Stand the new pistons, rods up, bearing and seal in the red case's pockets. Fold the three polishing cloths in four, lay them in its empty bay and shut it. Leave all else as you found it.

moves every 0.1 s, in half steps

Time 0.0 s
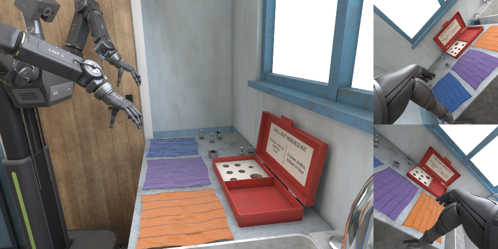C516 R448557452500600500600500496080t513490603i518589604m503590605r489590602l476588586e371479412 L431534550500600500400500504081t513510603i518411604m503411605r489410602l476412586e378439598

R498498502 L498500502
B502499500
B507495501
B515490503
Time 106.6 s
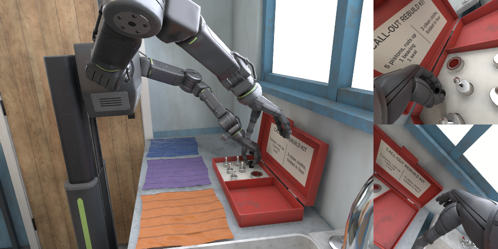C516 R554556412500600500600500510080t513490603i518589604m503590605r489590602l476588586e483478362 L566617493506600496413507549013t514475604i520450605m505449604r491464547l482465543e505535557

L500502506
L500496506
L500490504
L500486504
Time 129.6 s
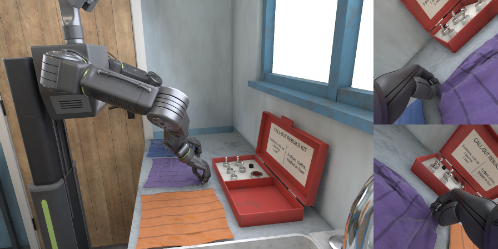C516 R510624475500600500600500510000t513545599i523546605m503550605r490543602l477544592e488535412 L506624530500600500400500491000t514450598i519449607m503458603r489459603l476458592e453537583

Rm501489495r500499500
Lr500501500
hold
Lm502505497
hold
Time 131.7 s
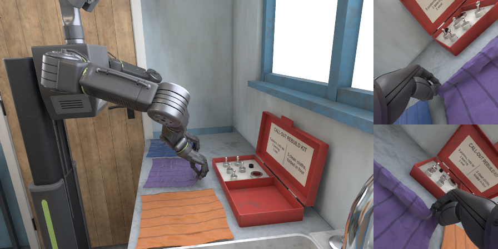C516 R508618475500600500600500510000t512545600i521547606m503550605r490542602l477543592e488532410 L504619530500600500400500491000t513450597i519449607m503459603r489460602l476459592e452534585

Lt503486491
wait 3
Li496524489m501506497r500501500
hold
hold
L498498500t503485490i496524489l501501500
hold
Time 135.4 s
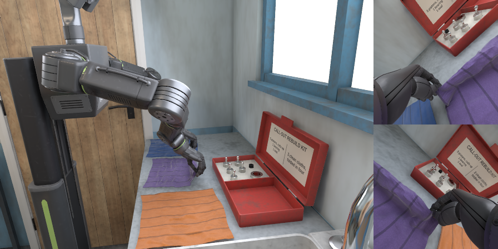C516 R505614475499600500600501510000t512545600i521547606m503550605r490542602l477543592e489529409 L501614529499600500400498491000t513450598i519450607m502459604r489462602l477460592e451532587

R456446494498500506500 L456446498500498506500
R454446494498500506500 L454446498500498508500
R454444494500500506500e505466490 L452446499
R454446494500500506500e508456502 L452444499500500506500
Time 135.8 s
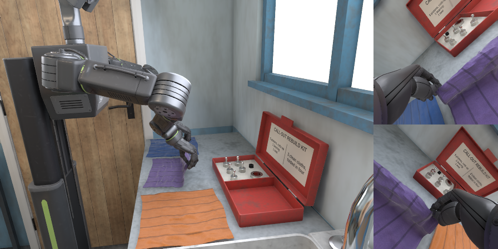C516 R497605475495600499599505510000t512545600i521547606m503550605r490542602l477543592e490525407 L493606529495600499401495490000t513450598i519450607m502458604r489462602l477460592e447528591

R454446494500500508500e510444507 L452444497500500506500
R450448495498500508500e511440517 L450448497500500508500
R448456493498500508500e511438519 L446456497500500508500
R444474493498500508500e510448532 L444472497500500508500
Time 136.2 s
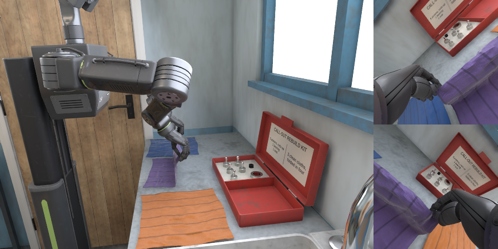C516 R489597474491600500599509510000t512545600i521547606m503550605r490542602l477543592e492515409 L485597528491600499401491490000t513450598i519450607m502459604r489462602l477460592e443524594

R444494493498500508500e508464536 L442492497500498508500
R444514493498500508500e506480542 L444514495500498508500
R448528493498500508500e504494544 L446528497500500508500
R450536493498500508500e502512536 L450536497498500508500e494514498
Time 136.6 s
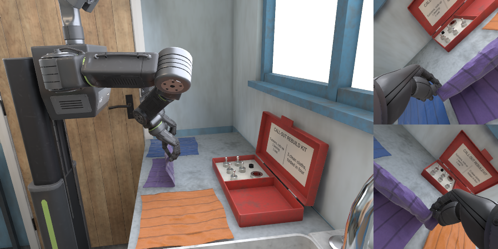C516 R480598474487599499599513510000t512545600i521547606m503550605r490542602l477543592e493511416 L475598528487599499401487490000t513450598i519450607m502459604r489462602l477460592e441525595

R452540493498500506500e501526528 L452538497498500508500
R452540493498500506500e499540516 L452540497500500508500
R454542492498500506500e494554508 L452540497500500506500
R452542495500500506500 L452542497500500506500
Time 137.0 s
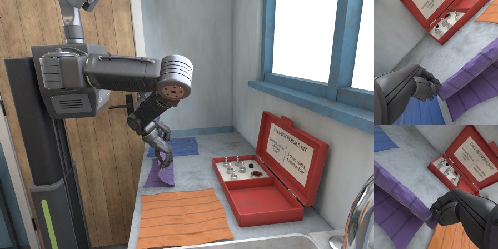C516 R472605473483599498598517509000t512545600i521547606m503550605r490542602l477543592e493517420 L468604528483599499402483490000t513450598i519450607m502459604r489462602l477460592e440528595

R452542495500500506500 L452542497500500506500
R452540493500500506500 L452540497500500506500
R456538492498500506500 L454538496500500506500
R464532494498500506500 L462532496500500506500
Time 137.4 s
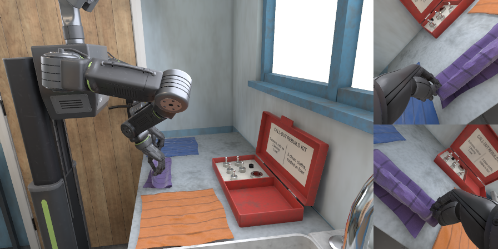C516 R465611473480598498598520509000t512545600i521547606m503550605r490542602l477543592e491526421 L461611527480598498403480490000t513450598i519450607m502459604r489462602l477460592e439532594

R472526495 L470526498
R482516495
L492506498500498502500
hold
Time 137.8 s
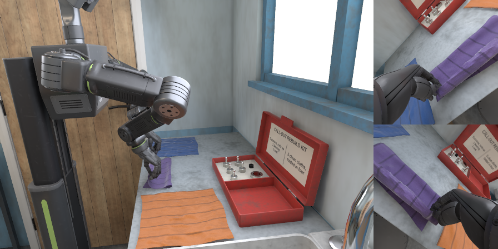C516 R461615472478598497597522509000t512545600i521547606m503550605r490542602l477543592e490530422 L456615527478597498403478490000t513450598i519450607m502459604r489462602l477460592e438535594

hold
L498500500500500500500
hold
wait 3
R506492498 L506490502500500498500
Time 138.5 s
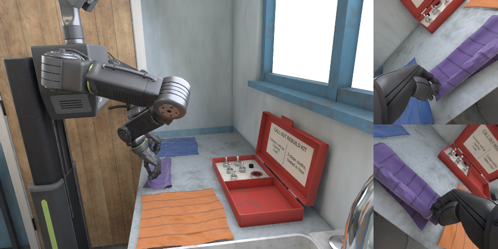C516 R461615472478597497597522509000t512545600i521547606m503550605r490542602l477543592e490530422 L456615527477597498403477490000t513450598i519450607m502459604r489462602l477460592e438535594

R514482499502500498500 L514482501
R528470501502500496500e510464491 L528468503502500496500
R538460502 L540456504502500494500
R548450501502500494500 L548448505502500492500e508466508
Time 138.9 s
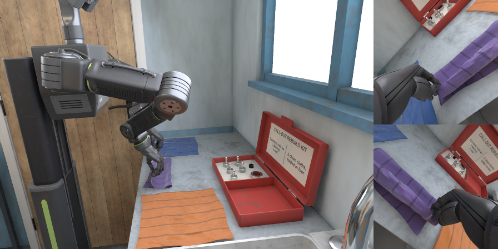C516 R465611473479598498597521509000t512545600i521547606m503550605r490542602l477543592e492525421 L460611527479598498403479490000t513450598i519450607m502459604r489462602l477460592e438532595

R554446503502500494500 L552442507502500492500e508462508
R556442503502500492500e510420495 L554440507502500492500e508460508
R556442503502500492500e508412502 L556440507502500492500
R556442503502500492500 L556440507502500492500
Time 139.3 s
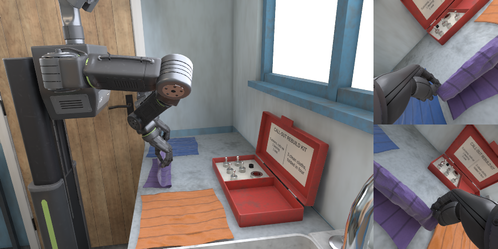C516 R474602474483599499598517510000t512545600i521547606m503550605r490542602l477543592e493513419 L469601528483599499402483490000t513450598i519450607m502459604r489462602l477460592e439526596

R556444505500500492500 L556442507502500492500
R560454505500500492500 L560450507502500492500
R566466503502500492500e497458480 L566464507502500492500
R568486504502500492500 L568486506502500492500
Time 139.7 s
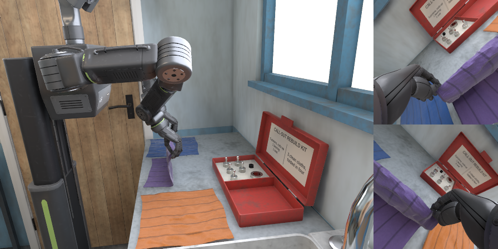C516 R484594475487599499599513510000t512545600i521547606m503550605r490542602l477543592e493504417 L479593529487599499401487490000t513450598i519450607m502459604r489462602l477460592e441522596

R570504504502500492500e499500484 L568504506502500492500
R568518504502500492500e499520488 L566518507502500492500
R566524503502500492500 L566524507501500490500
R564528503502500492500 L564528507501500490500e527508483
